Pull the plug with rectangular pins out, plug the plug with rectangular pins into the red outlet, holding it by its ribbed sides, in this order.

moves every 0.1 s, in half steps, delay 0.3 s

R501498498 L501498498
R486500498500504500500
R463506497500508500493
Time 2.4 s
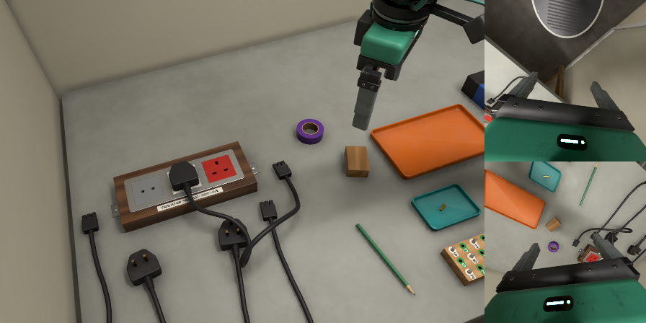C550 R544603362500600500447500415110e636561358 L519610234500600499447499415110e497484179

R434514497500514500500
R406522497502522501496
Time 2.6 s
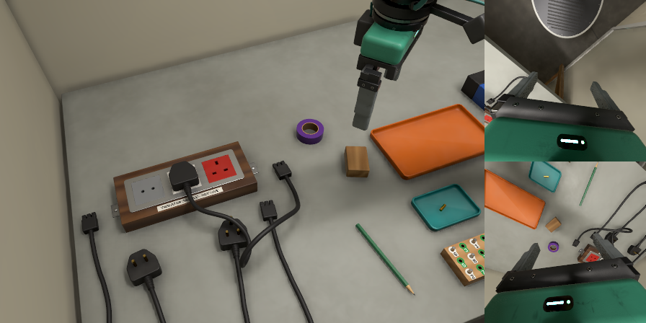C550 R543603362500600500447500415110e636561358 L519610234500600499447499415110e497484179

R392526496502526501500
R388528495500526500495 L501500496
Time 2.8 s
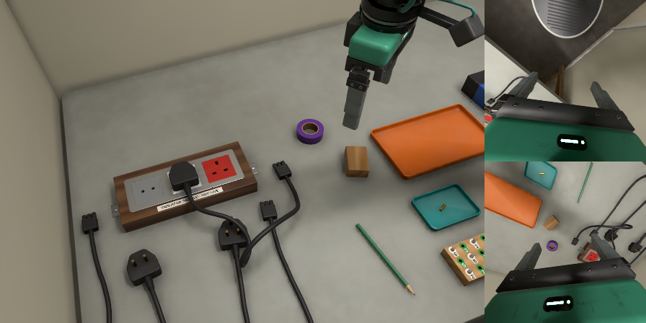C550 R539604362500600500444500417103e633561358 L519610234500600499447499415110e497484179

R389530498500526500500
R389532498502526501495e387506486
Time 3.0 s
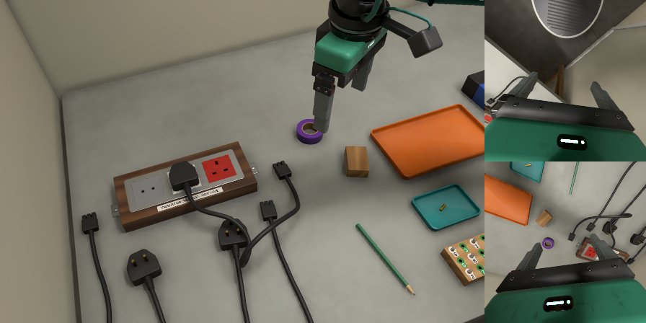C550 R528607362500600500437500423099e624561359 L519610234500600499447499415110e497484179

R389534498502526501500e391506479
R390538496502526501496e389512472
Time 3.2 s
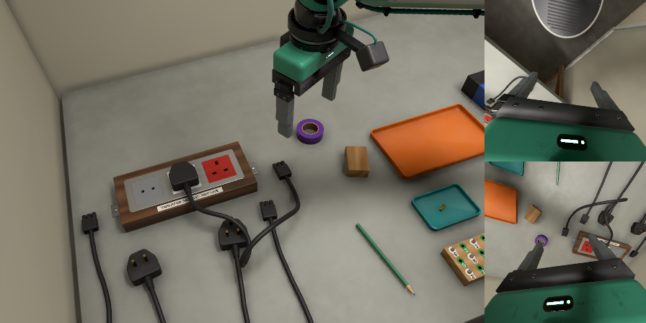C550 R516610362500600499430500429094e613562359 L519610234500600499447499415110e497484179

R394544497502526501500e387520465
R396546498501526503496e389520460
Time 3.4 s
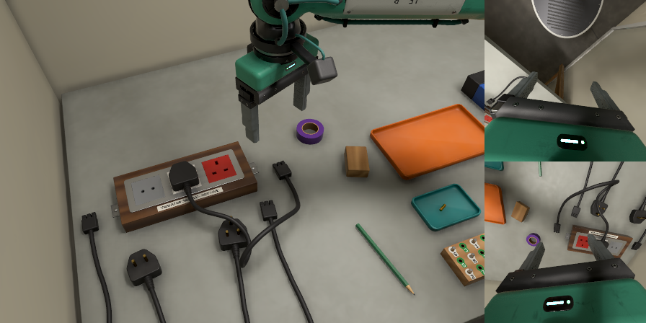C550 R505614362500600499423500436089e601563358 L519610234500600499447499415110e497484179

R404548498501526503500
R416548498502522501500
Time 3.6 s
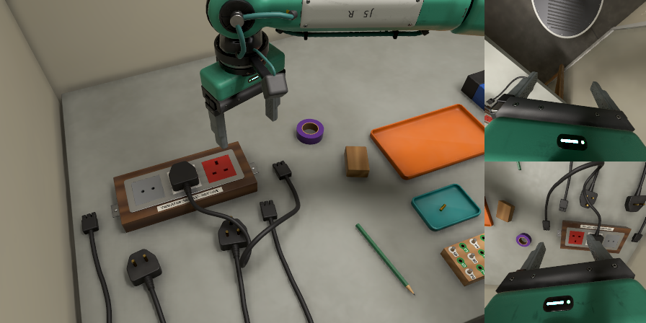C550 R494618361501600499418500443085e590564356 L519610234500600499447499415110e497484179

R435546498502518501500
R450540499503516503497
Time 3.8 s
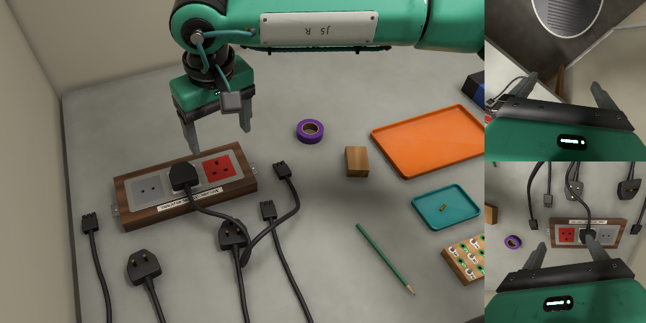C550 R483623362500600499413500451081e579566352 L519610234500600499447499415110e497484179

R465534499501514503500
R475526498502510501500
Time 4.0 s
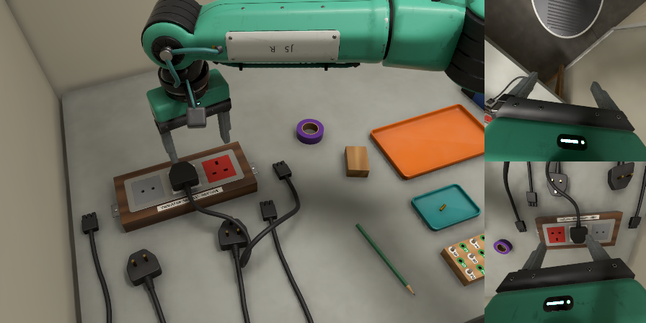C550 R474628362501600499409501458081e569568347 L519610234500600499447499415110e497484179

R486516498
hold
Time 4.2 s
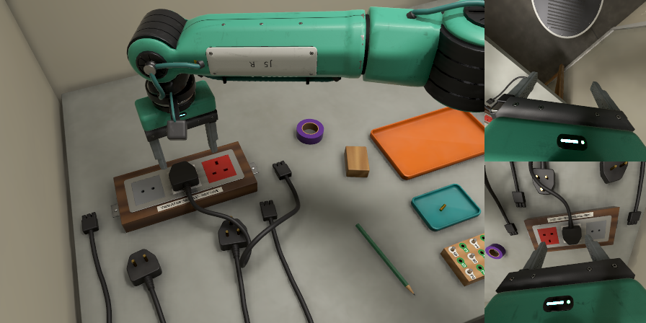C550 R470633362500600500407500463078e563570343 L519610234500600499447499415110e497484179

hold
R503498499
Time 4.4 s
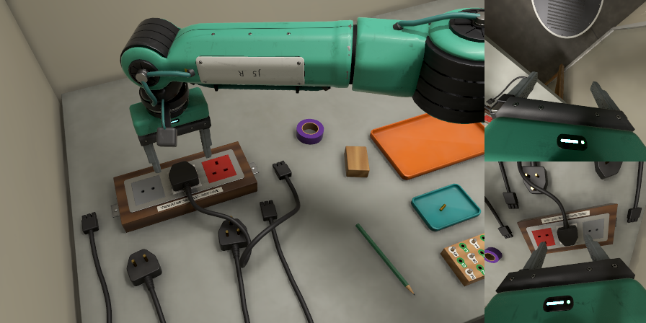C550 R467636362501600500406500466078e559572341 L519610234500600499447499415110e497484179

hold
hold
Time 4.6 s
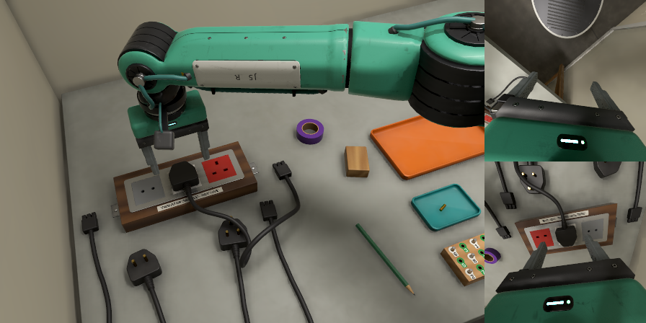C550 R467636362501600500406501466078e558573340 L519610234500600499447499415110e497484179

hold
hold
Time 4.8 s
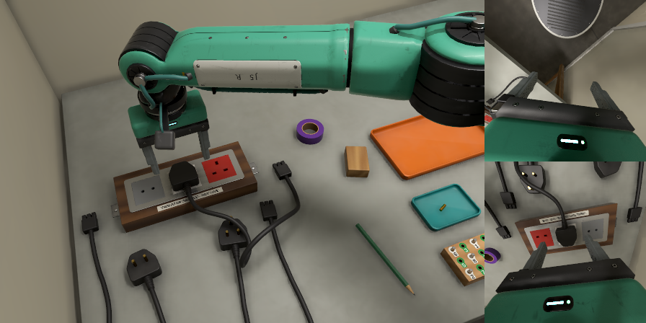C550 R467636362500600500406500466078e558573340 L519610234500600499447499415110e497484179

hold
R503494497
R504494495
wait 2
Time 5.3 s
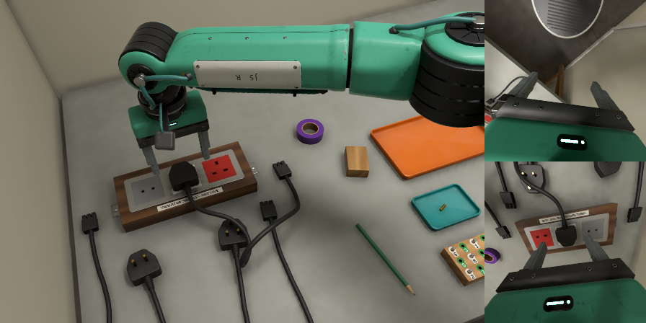C550 R467636362500600500406500466078e558573340 L519610234500600499447499415110e497484179

hold
R499512497500500500497
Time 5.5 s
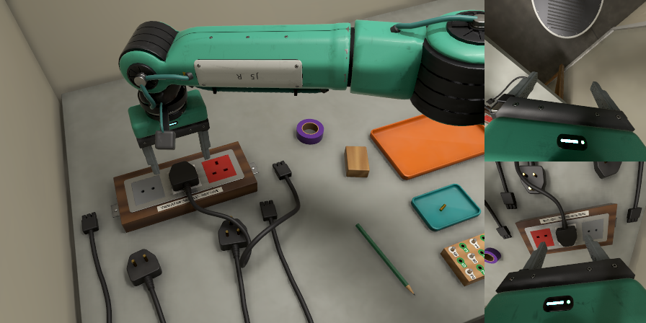C550 R467636361500600500406500466078e558572340 L519610234500600499447499415110e497484179

R499526497500500500491
R499540496
R499542496499500502496
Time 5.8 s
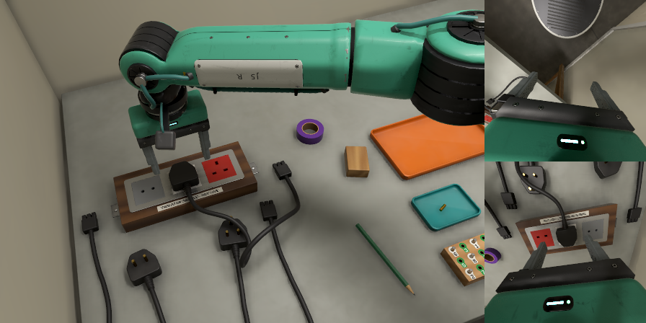C550 R467636361500600500406500466078e558572340 L519610234500600499447499415110e497484179

R499540496
R501530498
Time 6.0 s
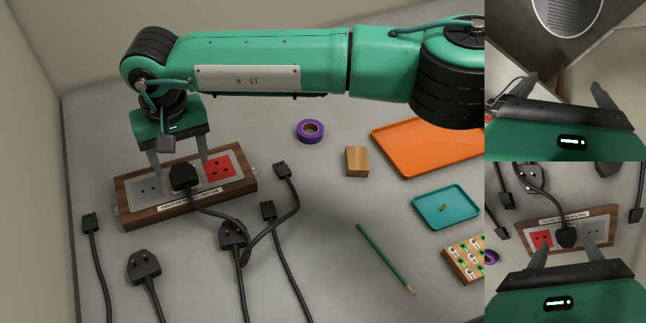C550 R467639361500600500406500466069e557574339 L519610234500600499447499415110e497484179

R501520496
R503512497
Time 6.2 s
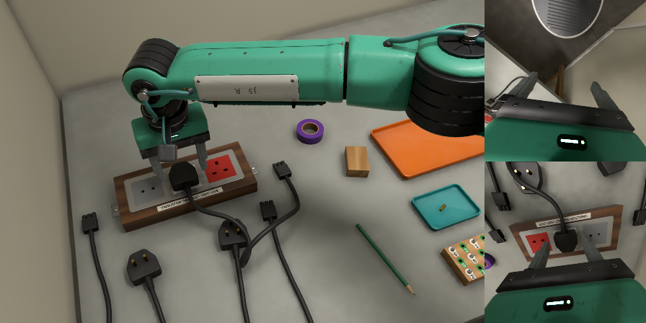C550 R467643361500600500406500466065e557576339 L519610234500600499447499415110e497484179

hold
hold
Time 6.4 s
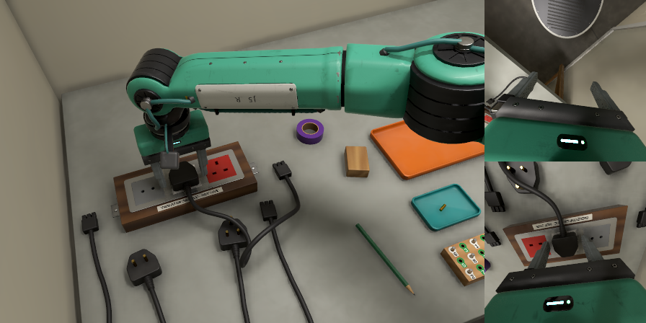C550 R466647361500600499406500466065e557578338 L519610234500600499447499415110e497484179

R501496498
R501498498500500500469
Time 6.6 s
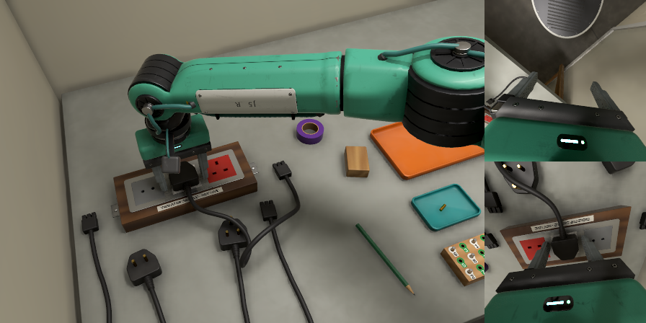C550 R466649361500600499406500466065e557579338 L519610234500600499447499415110e497484179

hold
hold
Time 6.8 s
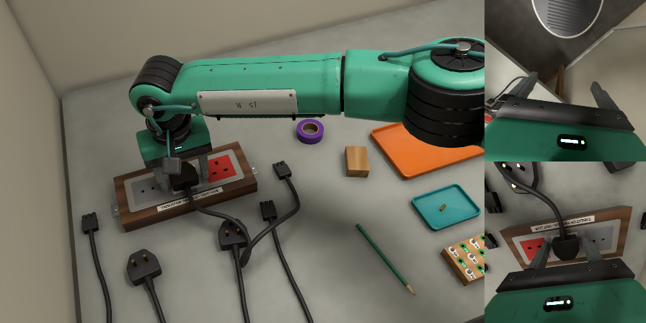C550 R466649361500600500406499466065e557579338 L519610234500600499447499415110e497484179

hold
hold
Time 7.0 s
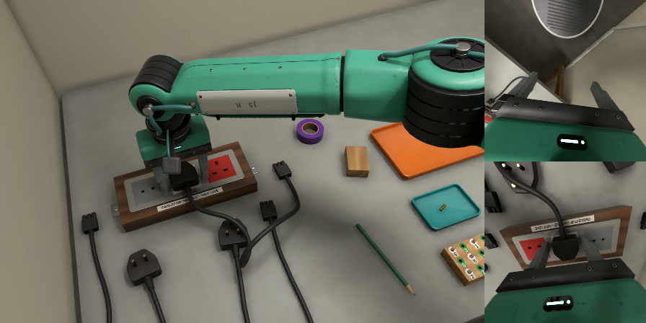C550 R466649361500600499406499466057e556579338 L519610234500600499447499415110e497484179

hold
R503488499
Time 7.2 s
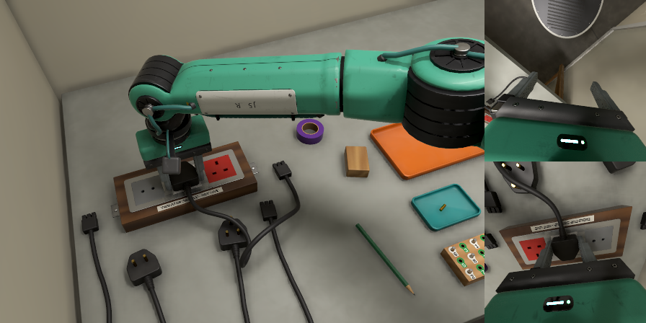C550 R466649361500600499406499466049e556579338 L519610234500600499447499415110e497484179

R503478499
R503468497
R501456496502500501500
R501444496
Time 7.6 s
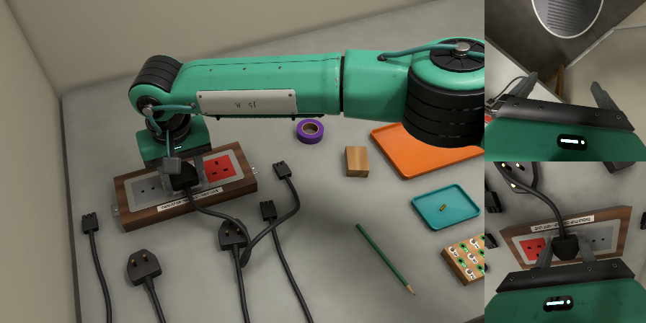C550 R466649361500600499406500466049e557579338 L519610234500600499447499415110e497484179

R503440497
R513458500
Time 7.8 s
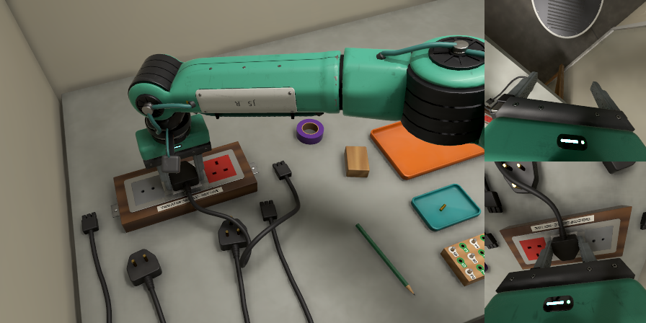C550 R466649361500600499406500466049e557579339 L519611235500600499447499415110e497484179

R523480507
R537488514
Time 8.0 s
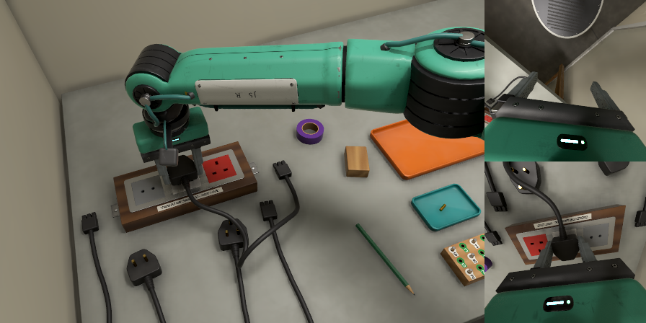C550 R466642361500600500406499466049e558577339 L519610234500600499447499415110e498484178

R549490516
R556496516
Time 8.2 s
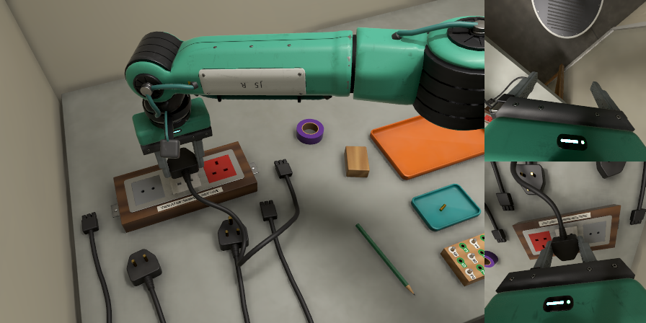C550 R468639361499600500406499466049e559574340 L520610234500600499447499415110e498484179

R552504515
R539512510
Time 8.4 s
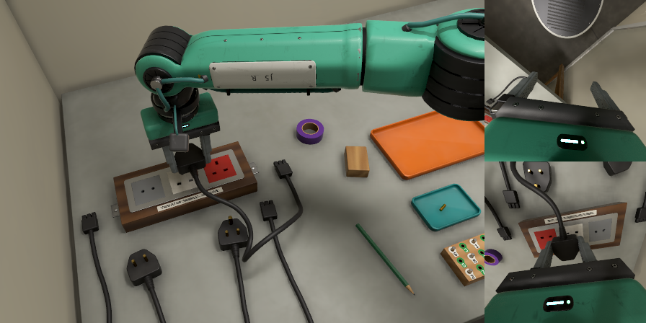C550 R472638363499600500406500466049e563574343 L519610234500600499447499415110e497484179

R525514506
R514512502
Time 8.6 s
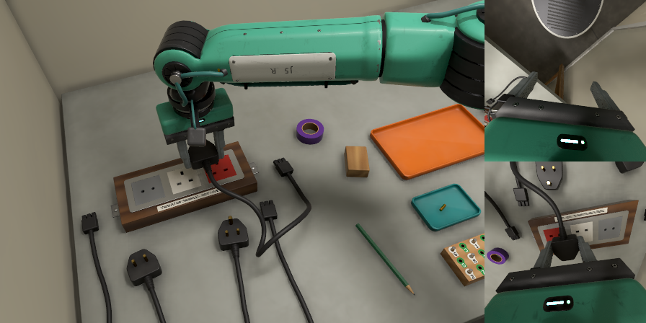C550 R478638365499600500406499466049e569573347 L519610234500600499447499415110e497484179

R506508500
hold
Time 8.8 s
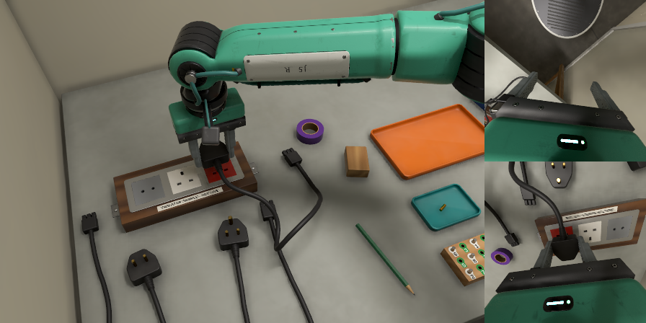C550 R481640367499600500406499466049e573574349 L519610234500600499447499415110e497484179

hold
R501496496
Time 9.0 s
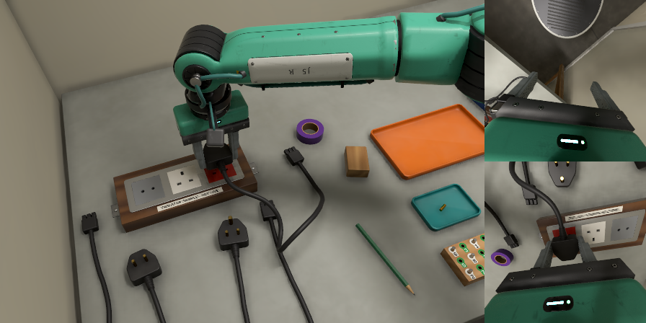C550 R482642367500600500406500466049e574575349 L519610234500600499447499415110e497484179

hold
hold
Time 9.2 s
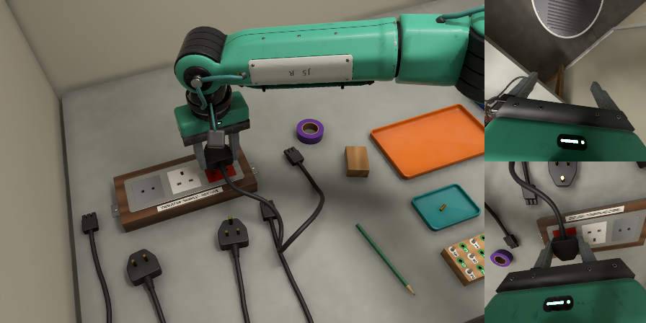C550 R482642367500600500406500466049e574575349 L519610234500600499447499415110e497484179

hold
R501502498
R501508496501500498500
R501510496
R501510496
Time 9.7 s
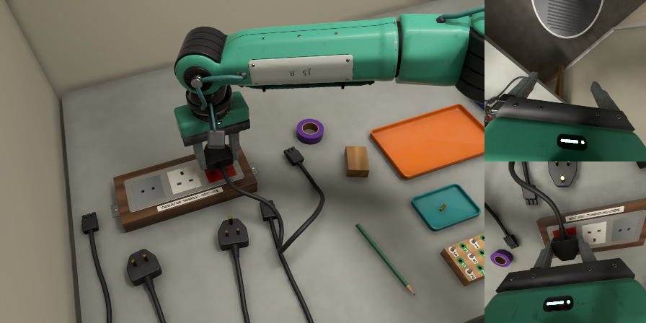C550 R482642367499600500406500466049e574575350 L519610234500600499447499415110e497484179

hold
hold
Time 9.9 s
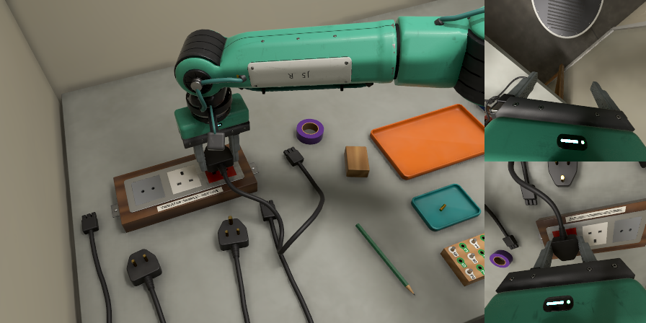C550 R482643367500600500406500466049e574575349 L519610234500600499447499415110e497484179

hold
R501508498
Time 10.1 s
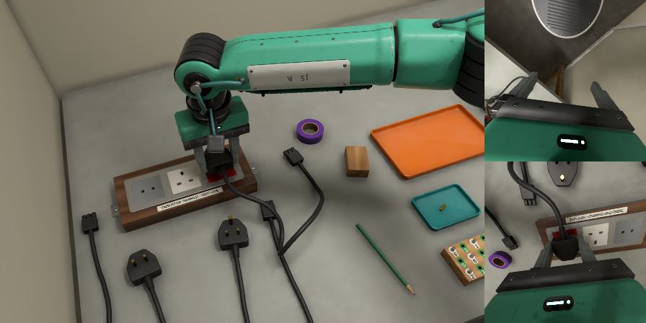C550 R482645367500600500406500466049e574576349 L519610234500600499447499415110e497484179

R501518498
R501526498
R501528498
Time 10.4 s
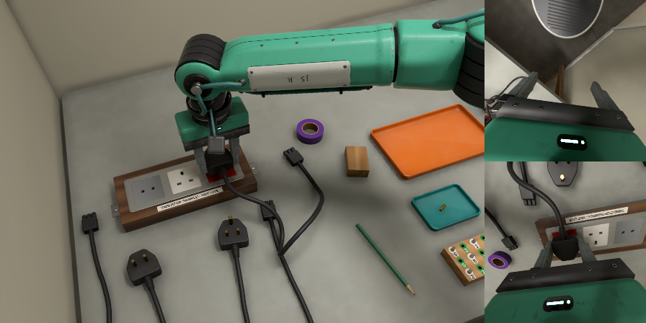C550 R482645367500600500406500466049e574576349 L519610234500600499447499415110e497484179

R501534498
R501536498
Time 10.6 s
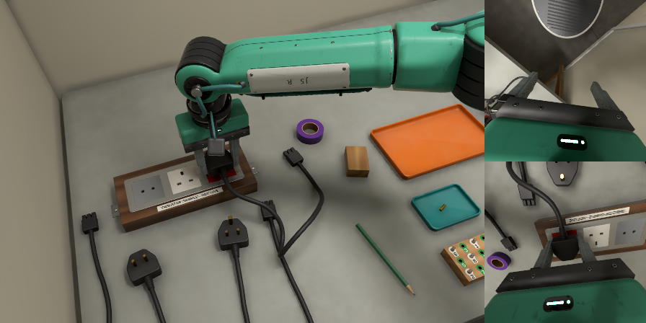C550 R482646367500600500406500466049e573577349 L519610234500600499447499415110e497484179

R503534499
hold
